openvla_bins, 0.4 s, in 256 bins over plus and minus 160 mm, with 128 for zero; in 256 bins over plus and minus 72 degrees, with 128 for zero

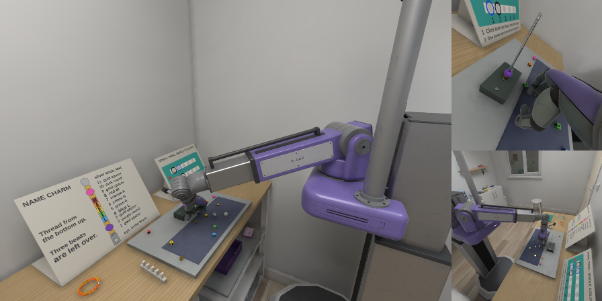R -142 285 929, -10 93 35, 47 -26 84, 11, tips 17 26 104, 18 69 106, 6 36 86, -8 31 78, -18 33 70. Camera 1398, 0 -95 -30

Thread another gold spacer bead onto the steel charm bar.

138 134 121 125 131 121 21 128 125 127 128 127 127 128 128 127 128 128 127 129 128 127
